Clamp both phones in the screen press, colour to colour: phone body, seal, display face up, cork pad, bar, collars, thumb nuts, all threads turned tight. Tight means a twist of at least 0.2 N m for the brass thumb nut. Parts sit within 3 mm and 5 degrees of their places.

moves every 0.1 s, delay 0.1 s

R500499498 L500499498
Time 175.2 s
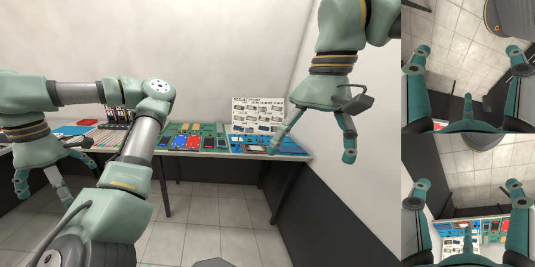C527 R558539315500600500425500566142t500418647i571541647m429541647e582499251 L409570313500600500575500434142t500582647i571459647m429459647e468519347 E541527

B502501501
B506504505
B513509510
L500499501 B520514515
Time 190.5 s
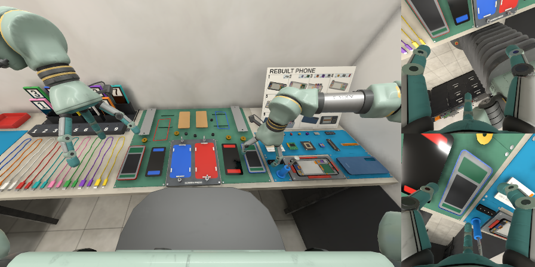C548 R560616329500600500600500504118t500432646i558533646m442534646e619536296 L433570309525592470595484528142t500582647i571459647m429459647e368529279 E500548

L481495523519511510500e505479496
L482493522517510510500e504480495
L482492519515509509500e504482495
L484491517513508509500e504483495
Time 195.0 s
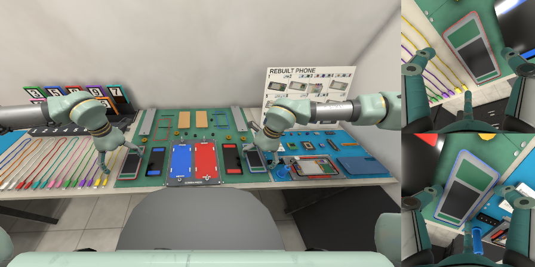C548 R561625329500600500600500504097t500444646i549529646m451529646e619541297 L420616323500600500600500504131t500573646i564463647m436463647e366541281 E500548

Ri489494500m511494500
Ri501500500m510493500
Rt500505500i497498500m503498500
Rt500513500i492495499m506496499
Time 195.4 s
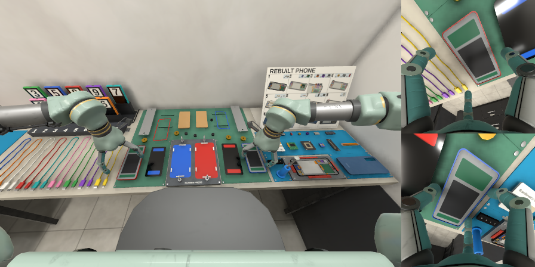C548 R561625329500600500600500504090t500436647i544526647m461523646e619541297 L420616323500600500600500504131t500573646i564463647m436463647e366541281 E500548

Rt500515500i487492499m509495499
hold
Rt500512500i491492499m509492499 L500502499
Rt500513500i494493499m506492499 L498507498
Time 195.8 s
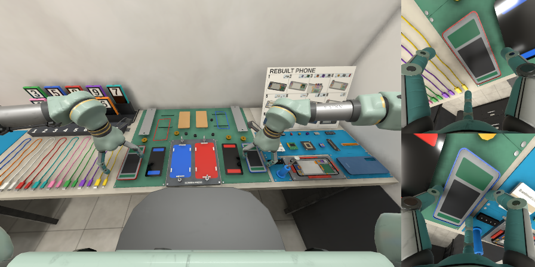C548 R561625329500600500600500504078t500442647i535523646m466523646e619541297 L420616323500600500600500504131t500573646i564463647m436463647e366541281 E500548

Rt500512500i496493499 L497515498
Rm504491499 L498521498
R500495499 L499521499499500500500
R499490499 L500517499
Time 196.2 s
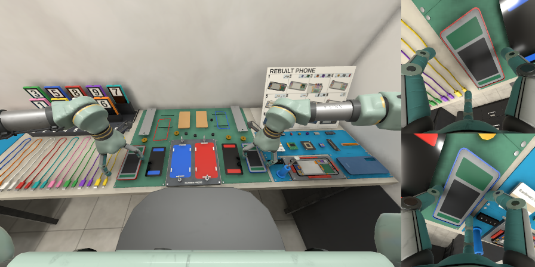C548 R561625329500600500600500504078t500441647i535523646m466522646e619541297 L420622323500600500600500504131t500573646i564463647m436463647e366544281 E500548

R491485499 L500510499
R477483498i497492499m503491498
R460483497 L500501499
R445485496
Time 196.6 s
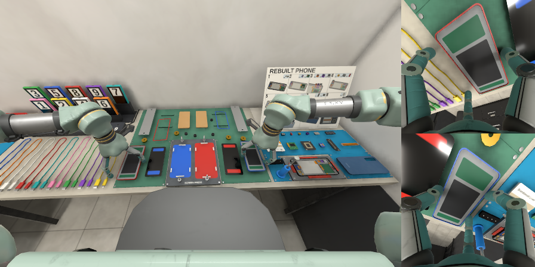C548 R555620329500600500600500504078t500441647i535523646m466522646e615539300 L419625323500600499600500504131t500573646i564463647m436463647e366545282 E500548

R436488496i498492499m503490499
R431491495e445495539
R430493495e441496537
R430493495
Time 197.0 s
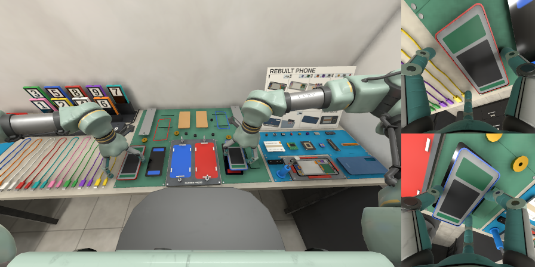C548 R534617328500600500600500504078t500441647i535523646m465522646e599537312 L419625323500600499600500504131t500573646i564463647m436463647e367545282 E500548

R430494495
R430494495i499492499m503491498
R430494495
R430494495
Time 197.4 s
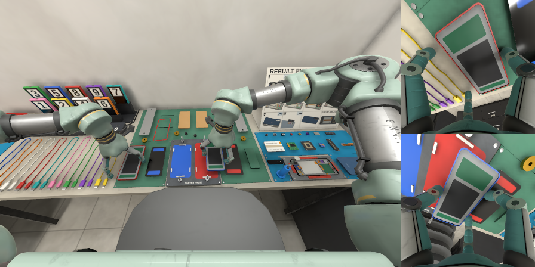C548 R512616327500600500600500504078t500441647i535522646m465521646e579537321 L420625323500600499600500504131t500573646i564463647m436463647e367545282 E500548

R431495495
R433497495
R442501495
R455505496
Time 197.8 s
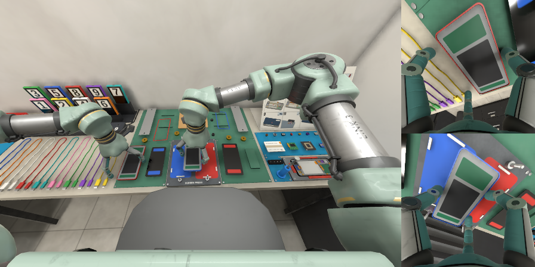C548 R490615326500600500600500504078t500441646i535522646m465521646e558537325 L420625323500600499600500504131t500573646i564463647m436463647e367545282 E500548

R471509497
R486509498
R495508499
hold
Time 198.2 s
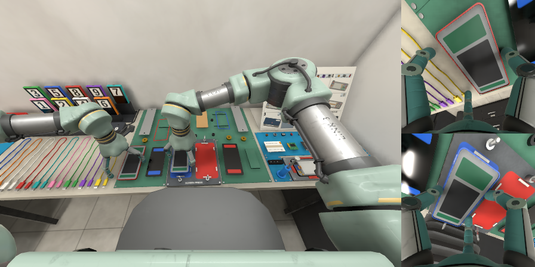C548 R483618325500600500600500504078t500441646i535522646m465521646e551540325 L420625323500600499600500504131t500573646i564463647m436463647e367545282 E500548

R501502499
hold
hold
hold
